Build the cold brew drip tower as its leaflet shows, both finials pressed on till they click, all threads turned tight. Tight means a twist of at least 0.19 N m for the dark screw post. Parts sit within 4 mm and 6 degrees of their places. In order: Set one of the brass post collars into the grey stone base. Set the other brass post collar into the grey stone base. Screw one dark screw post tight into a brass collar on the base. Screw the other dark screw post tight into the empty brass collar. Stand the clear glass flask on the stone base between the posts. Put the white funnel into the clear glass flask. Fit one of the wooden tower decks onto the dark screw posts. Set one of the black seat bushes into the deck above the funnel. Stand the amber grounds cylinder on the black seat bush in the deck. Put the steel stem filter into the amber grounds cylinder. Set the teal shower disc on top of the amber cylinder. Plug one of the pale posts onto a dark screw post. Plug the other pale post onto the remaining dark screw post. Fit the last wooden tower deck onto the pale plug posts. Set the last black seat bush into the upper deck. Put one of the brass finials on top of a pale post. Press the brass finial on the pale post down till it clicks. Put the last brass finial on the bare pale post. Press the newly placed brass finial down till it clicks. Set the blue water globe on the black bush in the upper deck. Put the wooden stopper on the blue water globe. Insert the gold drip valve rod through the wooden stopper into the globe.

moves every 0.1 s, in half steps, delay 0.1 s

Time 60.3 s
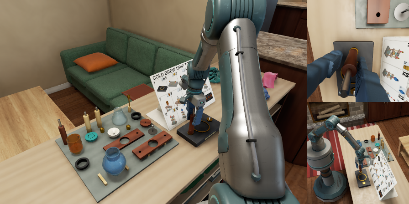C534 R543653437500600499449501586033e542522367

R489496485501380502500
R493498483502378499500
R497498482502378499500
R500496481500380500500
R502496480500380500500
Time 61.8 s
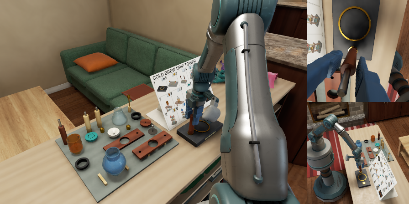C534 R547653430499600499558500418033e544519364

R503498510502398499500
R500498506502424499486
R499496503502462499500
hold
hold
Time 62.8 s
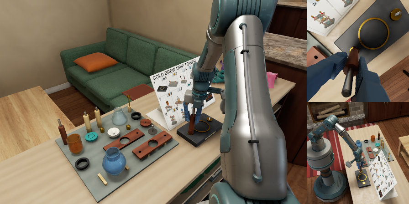C534 R547653433500600500595500470024e544520365

R498496492500554500500
R494496489500586500500
R493496490500606500500
R491496490500616500500
R489496491500620500500
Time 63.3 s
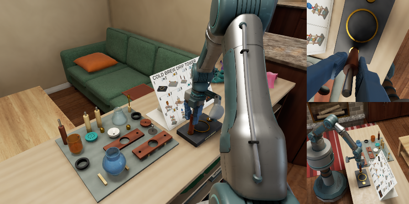C534 R546653431500600500559500419023e544519364

R489496493498622501500
R488496495498622501500
R489496497499622503500
R489496499499622503500
R490496503499622503500
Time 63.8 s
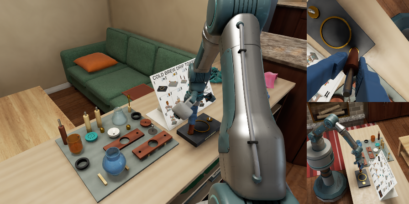C534 R543653431500600500467500406023e542519364

R493496504498622501500
R495496504500620500500
R497496505500620500500
R500496506500622500500
R502496506500622500500
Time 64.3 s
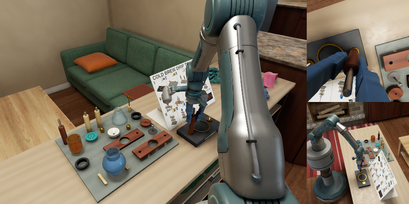C534 R542653434500600500400500494023e541520365

R504496505500622500500
R506496505500622500500
R507496502500622500500
R509496501500622500500
R510496499500622500500
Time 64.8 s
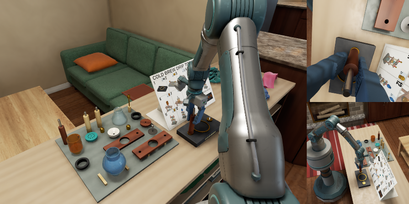C534 R543653436500600500439500579023e542521367

R511496496500622500500
R511496494498622501500
R510496491498620501500
R509496489498620501500
R507496487498622501500
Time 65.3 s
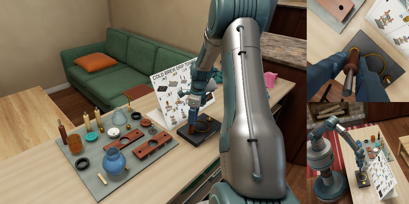C534 R546653436499600500550500587023e544521367

R504496486498616501500
R502496487498604501500
R501496489498574501500
R500496494498538501500
hold
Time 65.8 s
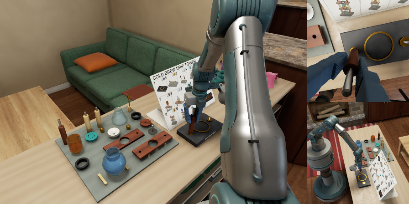C534 R548653434500600500598500520023e544520366

R499496496
hold
R499496496500500500510
hold
hold
hold
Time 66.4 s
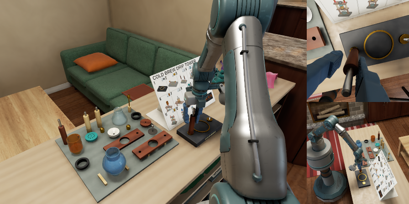C534 R548653434500600500598500518034e544520366

R497498499500480500500
R499498503500448500500
R497498509500418500500
R495498512500396500500
R493498511501386502500
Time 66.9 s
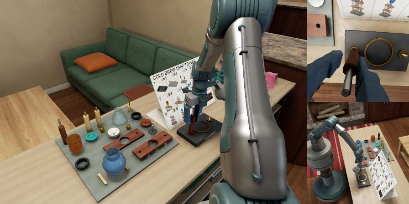C534 R548653435500600499588500547034e544521366

R490496507501384502500
R487496504503386501500
R484496501502386499500
R484498497502384499500
R484496495501384502500
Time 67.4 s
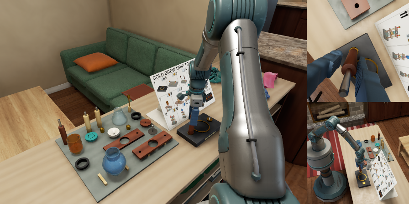C534 R544653437500600499496501600034e543522368

R486496490501386502500
R486496488501386502500
R489498485503384501500
R491498486501384502500
R497498484500384500500
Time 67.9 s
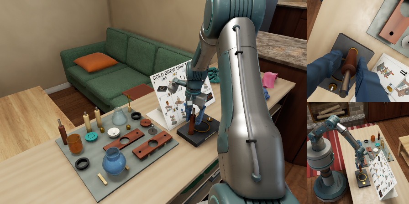C534 R541653435500600500413500549034e541521367

R499496484500384500500
R503496484500392500500
R506496486500402500500
R508498491500428500479
R503498495501464502500
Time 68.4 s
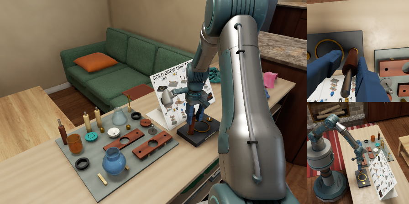C534 R542653432500600500409500458034e541520365

hold
hold
hold
hold
R497498499500520500500
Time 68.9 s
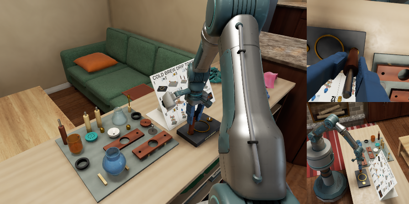C534 R542653432500600500413500450023e541519365

R496498501498554501500
R497498505498586501500
R498498507498606501500
R500498508498616501500
R502498508500618500500
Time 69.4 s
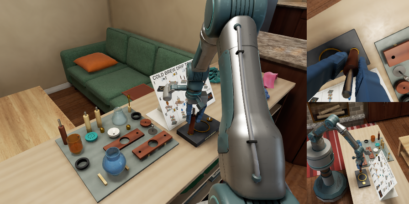C534 R542653434500600500400500501023e541520366

R504498507500620500500
R508498506500620500500
R509498503500614500500
R509498501500602500500
R508498500500590500500
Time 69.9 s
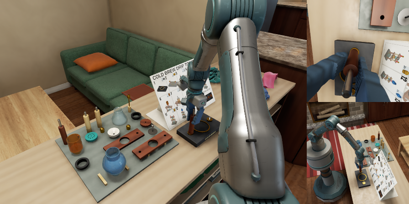C534 R543653436500600500459500591023e542522367

R508498498500582500500
R507498496500576500500
R507498496500568500500
R508498493500564500500
R510498493500562500500
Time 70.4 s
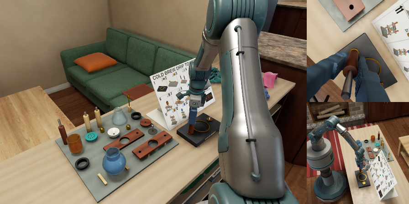C534 R545653437500600500519500598023e543522367

R510498491500558500500
R508498491500550500500
R504498492499534498500
hold
hold
